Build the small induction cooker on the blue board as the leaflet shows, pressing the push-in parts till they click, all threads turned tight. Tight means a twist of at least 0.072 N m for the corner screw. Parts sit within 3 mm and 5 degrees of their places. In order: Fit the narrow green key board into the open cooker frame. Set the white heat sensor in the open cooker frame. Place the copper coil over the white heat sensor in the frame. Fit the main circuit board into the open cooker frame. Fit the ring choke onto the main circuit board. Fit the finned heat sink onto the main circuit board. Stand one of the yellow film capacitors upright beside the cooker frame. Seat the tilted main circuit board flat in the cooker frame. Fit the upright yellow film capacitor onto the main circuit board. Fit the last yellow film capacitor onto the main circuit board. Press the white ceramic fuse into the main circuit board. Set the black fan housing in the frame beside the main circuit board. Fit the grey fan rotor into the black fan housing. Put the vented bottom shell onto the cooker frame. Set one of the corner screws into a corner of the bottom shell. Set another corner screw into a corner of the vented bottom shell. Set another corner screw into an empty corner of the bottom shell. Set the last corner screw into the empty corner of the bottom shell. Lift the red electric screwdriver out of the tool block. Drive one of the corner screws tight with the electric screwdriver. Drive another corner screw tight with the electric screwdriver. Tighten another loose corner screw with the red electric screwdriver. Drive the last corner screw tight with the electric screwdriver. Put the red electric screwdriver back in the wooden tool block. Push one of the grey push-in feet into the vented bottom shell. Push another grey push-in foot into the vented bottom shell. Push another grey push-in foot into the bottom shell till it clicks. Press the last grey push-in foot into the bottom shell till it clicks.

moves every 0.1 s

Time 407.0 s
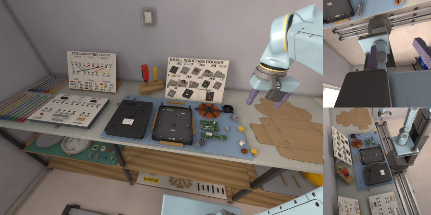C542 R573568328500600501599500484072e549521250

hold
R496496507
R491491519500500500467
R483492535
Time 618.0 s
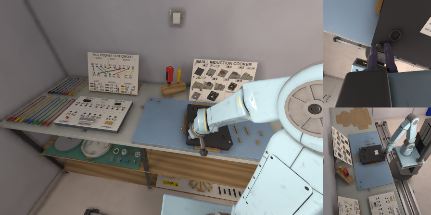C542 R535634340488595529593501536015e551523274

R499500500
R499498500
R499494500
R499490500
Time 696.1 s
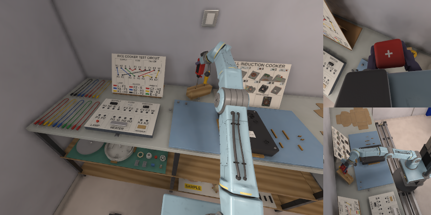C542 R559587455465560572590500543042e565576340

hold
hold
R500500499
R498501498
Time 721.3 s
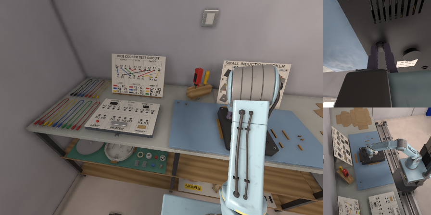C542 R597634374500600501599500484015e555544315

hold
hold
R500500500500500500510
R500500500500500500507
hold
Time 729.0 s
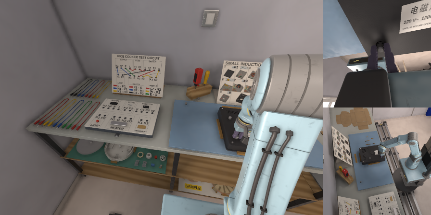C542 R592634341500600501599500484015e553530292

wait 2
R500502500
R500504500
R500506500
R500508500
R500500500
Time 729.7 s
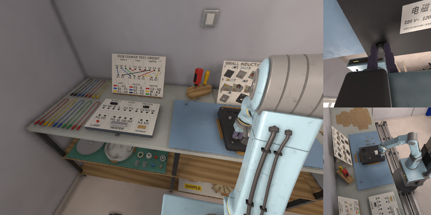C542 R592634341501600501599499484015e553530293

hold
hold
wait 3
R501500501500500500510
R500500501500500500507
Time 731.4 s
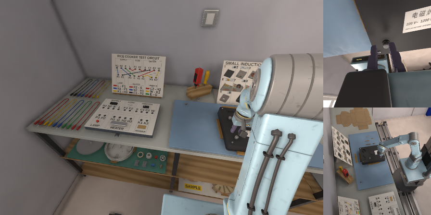C542 R588628347500600501599500484025e551529291

R473497543500500500500
R468500549
R467500550
R468500550
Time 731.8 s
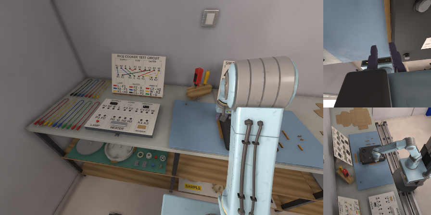C542 R574627368500600500599500484025e545535302

R468500551
R468500551
R468500550e483526531
R469500549
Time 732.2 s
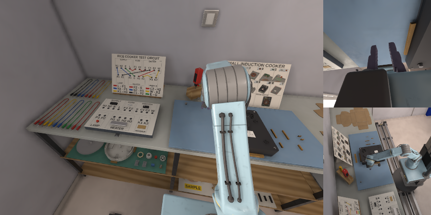C542 R560627390500600500599500484025e539545315

R468500550
R470500548
R471501545
R474504542
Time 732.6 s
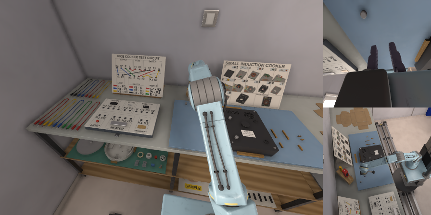C542 R546627411500600500599500484025e535560330

R476513539
R480522532
R489528519
R498527506
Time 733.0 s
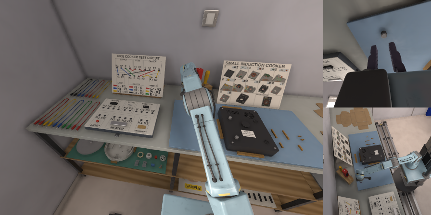C542 R539637422500600500599500484025e535578341

R500516501501500500500
hold
hold
hold
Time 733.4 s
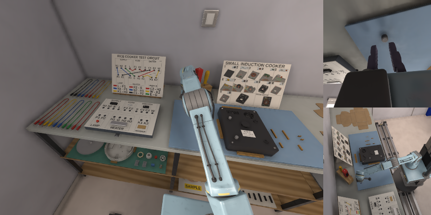C542 R539639422500600501599500484025e534579341

R505507500
R509515499
R507518500
R502515500500500500475
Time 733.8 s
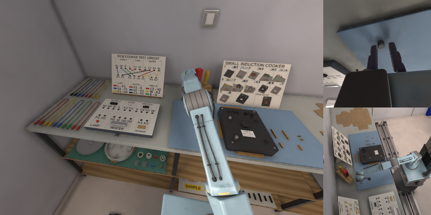C542 R542645422500600501599501484025e535580342

R501509500
R502503499
R502500499
hold
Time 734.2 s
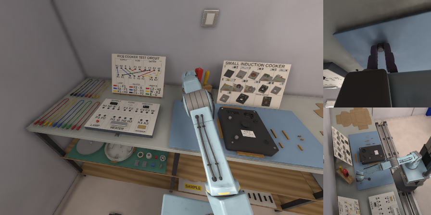C542 R542647422500600501599501484015e535580342

hold
hold
R500484500
R502469498
R511459490
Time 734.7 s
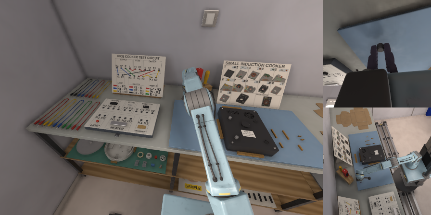C542 R543640422500600501599500484015e536577341

R520461481
R529475470e504462477
R534493464
R538500461
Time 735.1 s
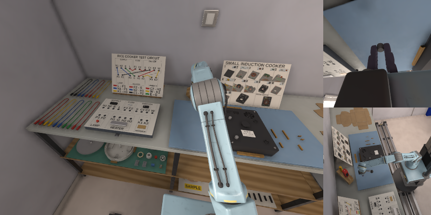C542 R554629410500600501599501484015e538561331

R541499458
R541500457
R542500457
R542500457
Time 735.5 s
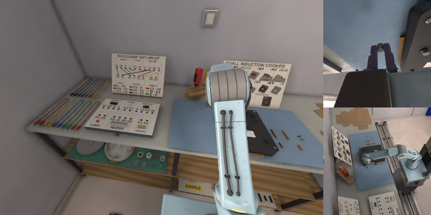C542 R573630391500600501599500484015e545548320

R542499457
R542500457
R543500456
R543500456e517487482
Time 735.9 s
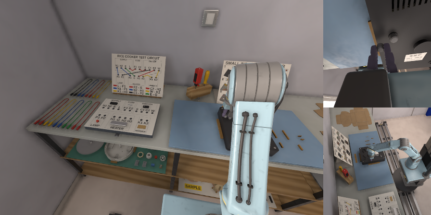C542 R591630372500600501599500484015e554540310

R542499457
R542500457
R543500456
R542500457
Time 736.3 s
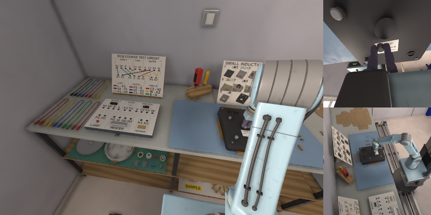C542 R610630352500600501599500484015e562536302

R541500458
R534502465
R525505474
R515504486
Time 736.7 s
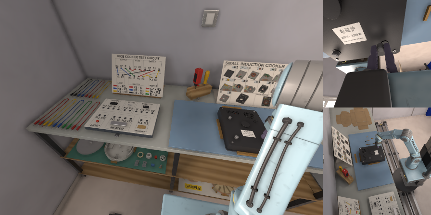C542 R625631337500600501599500484015e570534297

R506502494
hold
hold
R499502500
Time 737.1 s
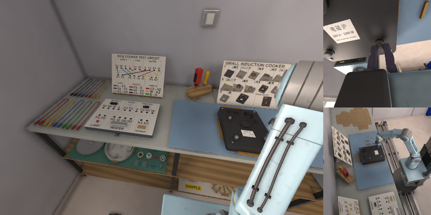C542 R627631335500600501599500484015e571534297

R498504500
R498504500
R500503500
R501503500
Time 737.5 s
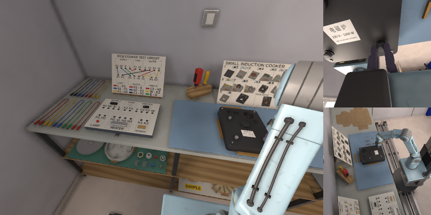C542 R626633335500600501599500484015e571535298

R500503500
R500503500
R500503500
hold
hold
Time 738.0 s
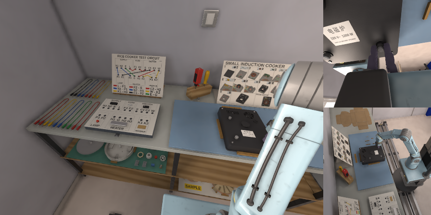C542 R626634335501600501599500484015e571535298

R500503500
R500505500
R500508500
R500509500
R500500500500500500500
hold
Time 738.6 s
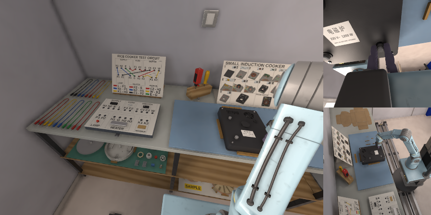C542 R626634335501600501599499484015e571535298

hold
hold
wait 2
R500500500500500501510
R500500500499500501507
